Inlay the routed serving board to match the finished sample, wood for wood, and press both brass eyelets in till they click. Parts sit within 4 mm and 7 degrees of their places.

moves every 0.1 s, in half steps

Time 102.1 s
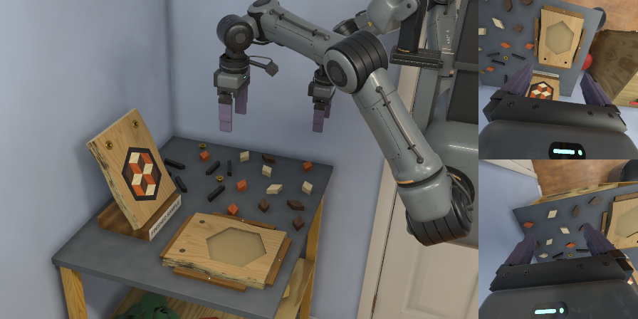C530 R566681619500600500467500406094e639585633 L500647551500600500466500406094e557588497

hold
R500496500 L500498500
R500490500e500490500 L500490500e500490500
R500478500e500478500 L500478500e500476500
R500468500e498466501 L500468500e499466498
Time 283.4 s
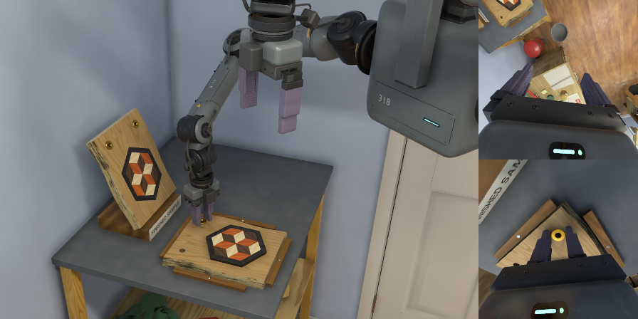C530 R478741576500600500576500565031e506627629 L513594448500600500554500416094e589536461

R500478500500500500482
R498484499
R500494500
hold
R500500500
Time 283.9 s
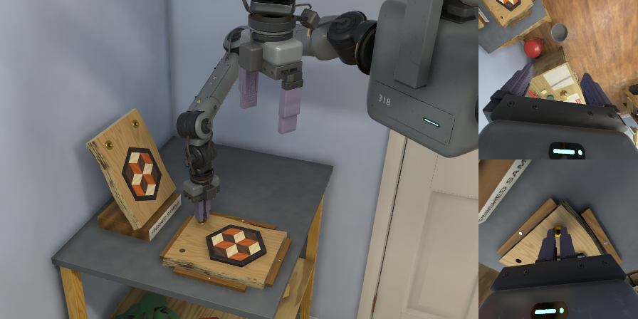C530 R478738576500600500576500565013e507626630 L513594448500600500554500416094e589536461

R500508500
R500516500
R500518500
R500516500
R500516500
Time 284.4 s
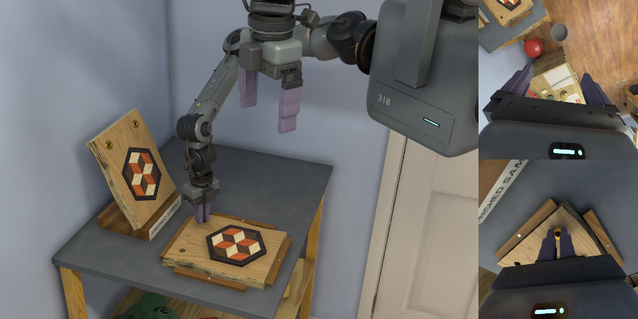C530 R478740576500600500576500565013e507627629 L513594448500600500554500416094e589536461

R502520501
hold
R502518501
R502506501
R502496501
R500494500
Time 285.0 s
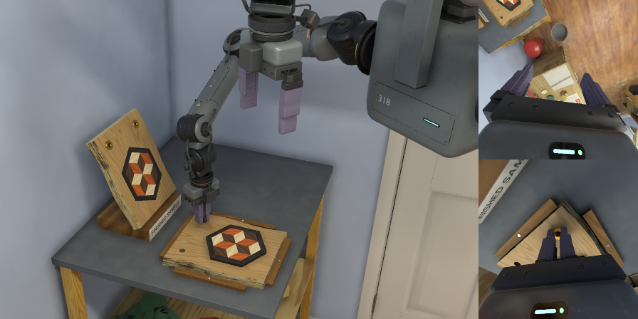C530 R478740576500600500576500565013e507627629 L513594448500600500554500416094e589537461

hold
hold
hold
R500486506
R499472518
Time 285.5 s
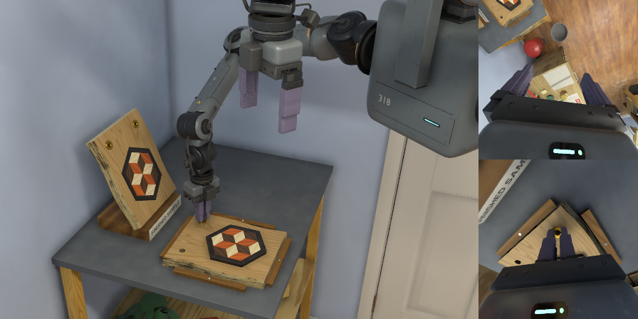C530 R478738577500600500576500565013e507626630 L513594448500600500554500416094e589536461

R497470553
R496478588502500501526
R495488613505500504500
R492496623509500507500
R493500627510500509500
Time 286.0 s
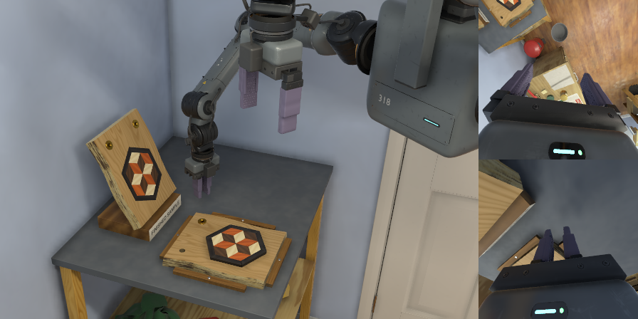C530 R476734604496600505576500565030e515616642 L513594448500600500554500416094e589536461

R491500626510500509500
R491500626510500509500
R493502627510500509500
R493502627512500510500
R491500626512500510500
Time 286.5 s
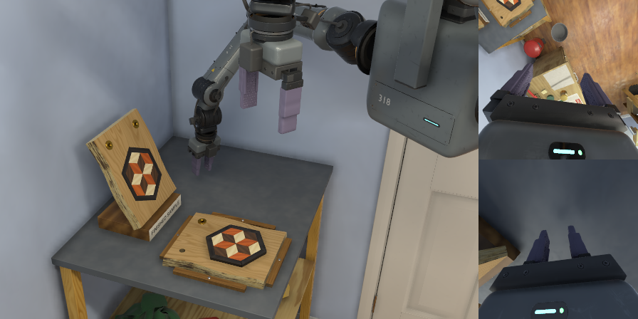C530 R474734639488598515576500565039e523607650 L513594448500600500554500416094e589536461

R491498626510500509500
R493498625510500509500
R493500625512500510500
R491500626510500509500
R491500624508500509500
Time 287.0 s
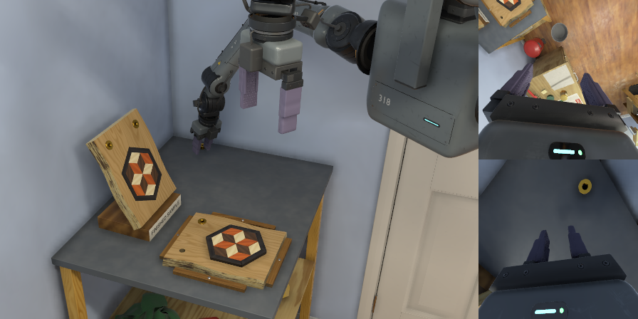C530 R471734674480595524576500565039e526604652 L513594448500600500554500416094e589536461

R492500621507500506500
R495502605
R497502584501500502500
R497504555
R499506531
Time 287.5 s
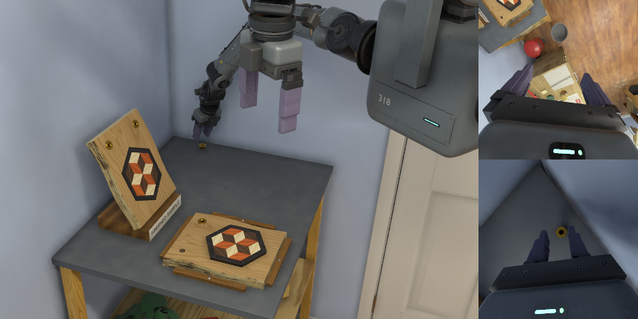C530 R470734697477594525576500565039e525609651 L513594448500600500554500416094e589536461

R500506515
hold
hold
hold
hold
R499512498
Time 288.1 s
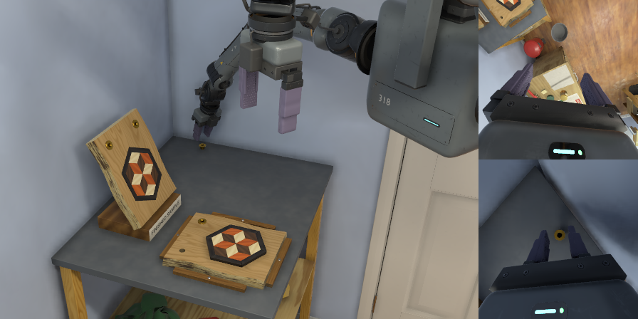C530 R470735699477594526576500565039e525611651 L513594448500600500554500416094e589536461

R499524498
R501532498
R502530501
R500526500
R500518500500500500473
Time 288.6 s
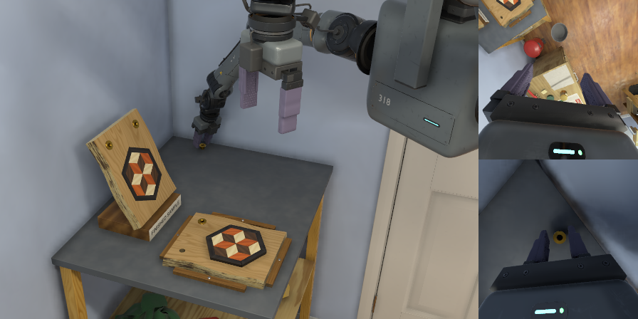C530 R470743698477594526576500565039e523618648 L513594448500600500554500416094e589536461

R500508500
hold
hold
hold
hold
R500498500
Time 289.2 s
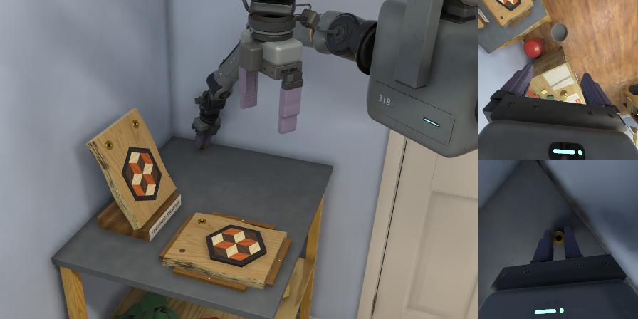C530 R470743698478594526576500565024e523619648 L513594448500600500554500416094e589536461

R501484498
R500468492
R499448466
R499440431
R498452404
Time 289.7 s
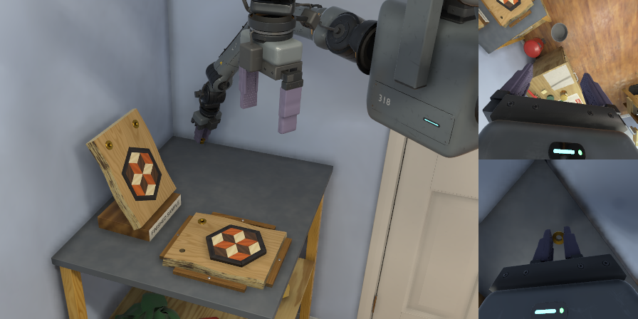C530 R470733690477594526576500565024e526606652 L513594448500600500554500416094e589536461

R498472385
R498488375
R497496374
R498500377
R498502375
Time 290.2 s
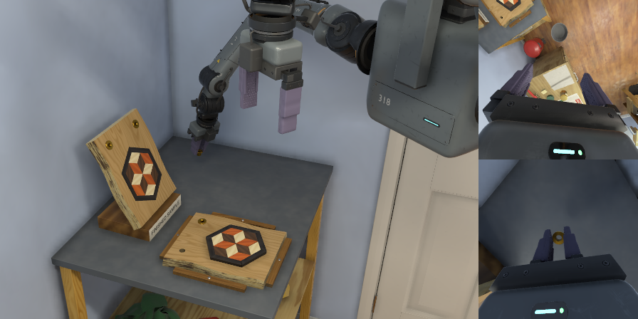C530 R470729657477594526576500565024e526602653 L513594448500600500554500416094e589536461

R498502377
R496502376
R496500376
R498500377
R498500377
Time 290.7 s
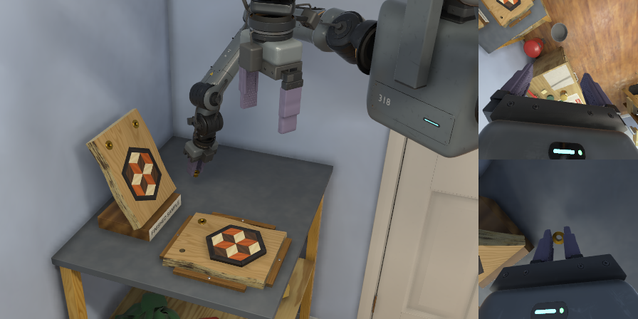C530 R469729623477594526576500565024e520611647 L513594448500600500554500416094e589536461

R498502377
R498502377e453554441
R498500377
R496498376
R500502377
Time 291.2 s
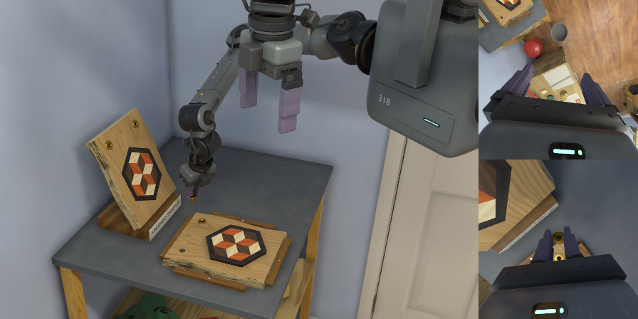C530 R469729589477594525576501565024e508626631 L513594448500600500554500416094e589536461

R498502377e455544404
R498502375e450522392
R498500377e448500383
R499498381e454486379
R498498398e465480390
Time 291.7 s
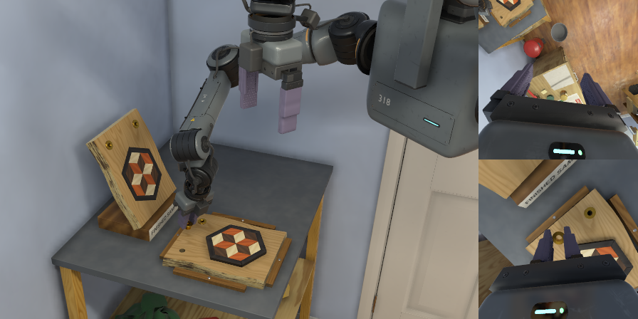C530 R469729555477594526576500565024e495631601 L513594448500600500554500416094e589537461

R499500416e476480408
R499500446e487486436
R499500466e494492463
R500500485e497492482
Re496490491
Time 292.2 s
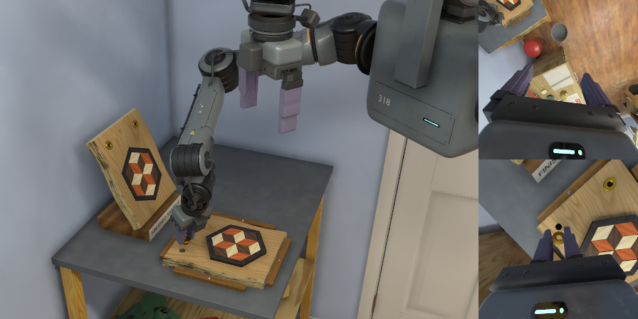C530 R468729541478594526576500565024e491627585 L513594448500600500554500416094e589537461

hold
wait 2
R500500500
hold
hold
R496508505
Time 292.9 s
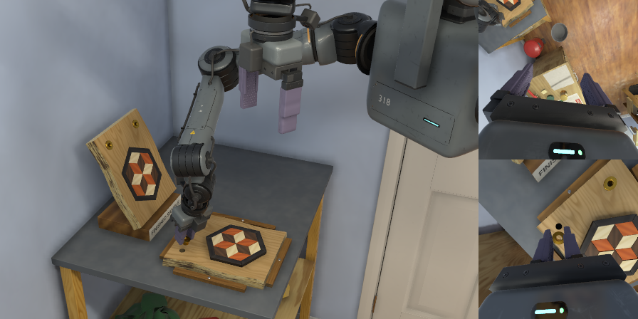C530 R468729541478594526576500565024e491626585 L513594448500600500554500416094e589537461

R493516510
R490522514
R488526513
R491524510
R494520507
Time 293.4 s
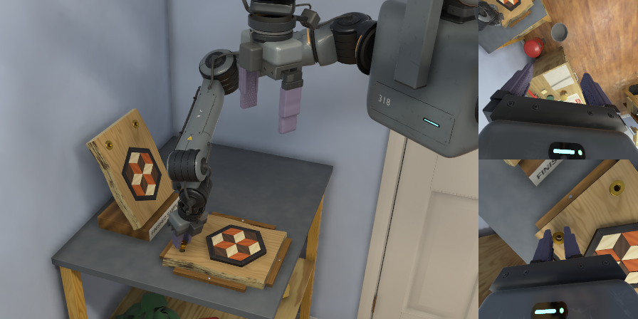C530 R466735545478594526576500565024e492628586 L513594448500600500554500416094e589537461

R498516501
R500512500
R500510500
R500512500
R500510500
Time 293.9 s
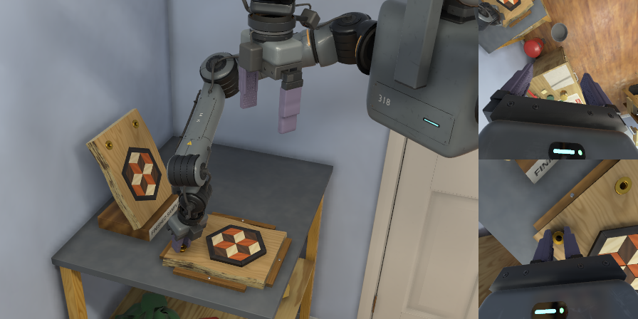C530 R465739545478594526576500565024e492630585 L513594448500600500554500416094e589537461

R500508500500500500510
R500504500500500500508
hold
hold
hold
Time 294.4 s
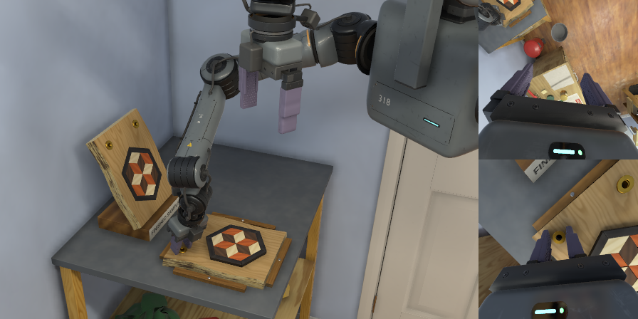C530 R465740545478594526576500565031e492631585 L513594448500600500554500416094e589537461

hold
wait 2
R502494499490500491500
R505488497480500482482
R501488498478500481500
R501496496476500481500
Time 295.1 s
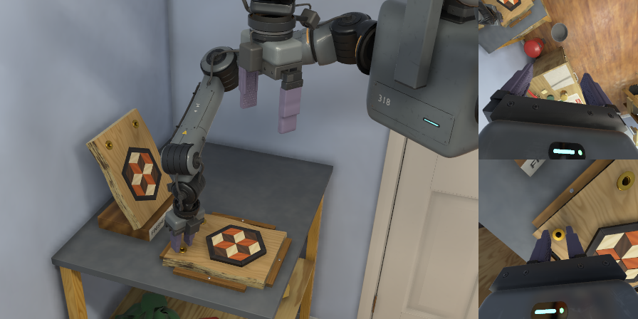C530 R466738544489599513576500565031e492629592 L513594448500600500554500416094e589537461

R503500497476500481500
R503502497478500481500
R501508496485500487500
R501514498
R502516501
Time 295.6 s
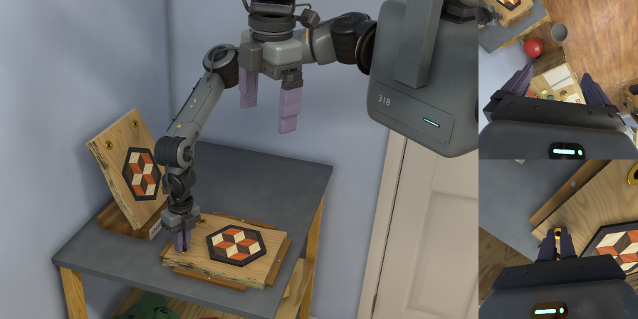C530 R467740543500600500576500565013e494629598 L513594448500600500554500416094e589537461

R500516500
R500516500
R502520501
hold
hold
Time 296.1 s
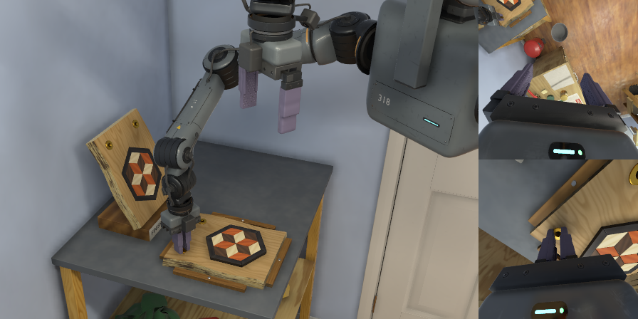C530 R467740543501600500576500565013e494630598 L513594448500600500554500416094e589537461

R500506500
R500496500
R500494500
hold
hold
hold
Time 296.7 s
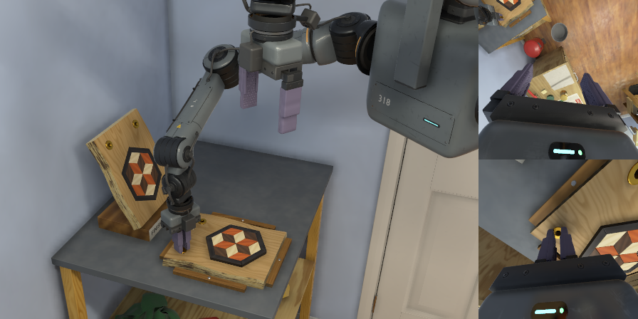C530 R467740543500600500576500565013e494629598 L513594448500600500554500416094e589537461

R500484500
R499464498500500500540
R491436489500500500540
R484416475500500500540e487458494
R468414453500500500540
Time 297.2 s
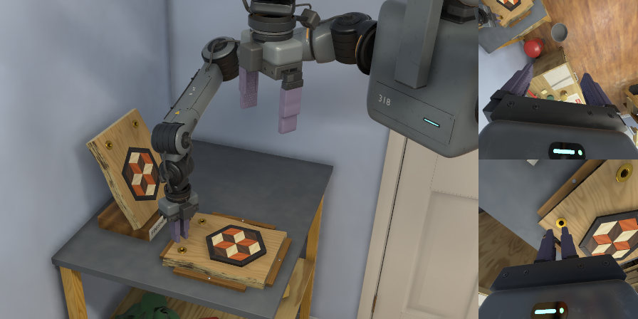C530 R465727541500600500576500565023e492623600 L513594448500600500554500416094e589537461

R454428435500500500540
R452456428500500500540
R458482436502500501540
R471496456502500501540
R481498472500500500500
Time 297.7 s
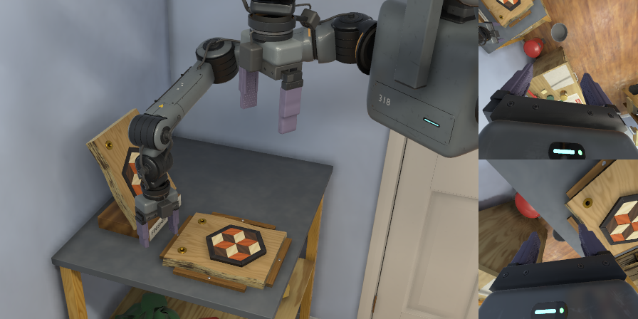C530 R454716524500600500576500565083e489619582 L513594448500600500554500416094e589537461

R491500489
hold
hold
hold
hold
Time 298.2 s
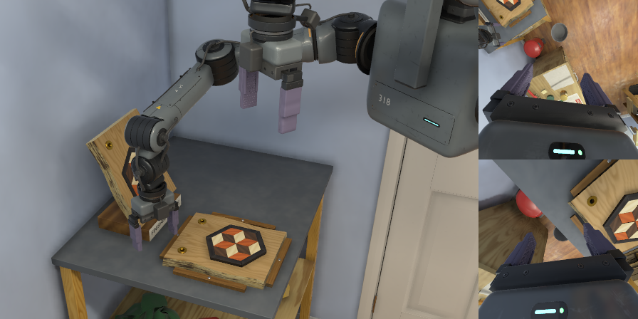C530 R453716523500600500576500565094e489620580 L513594448500600500554500416094e589537461

hold
hold
hold
hold
hold
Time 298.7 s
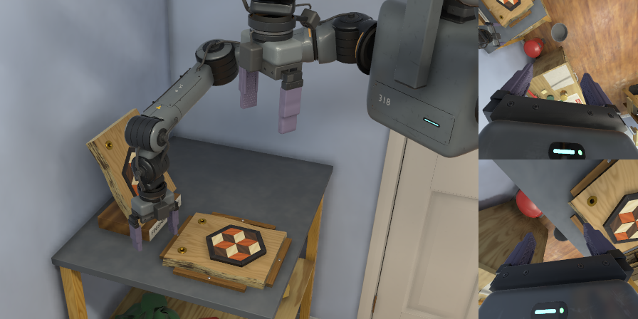C530 R453716523500600500576500565094e489620580 L513594448500600500554500416094e589537461

done
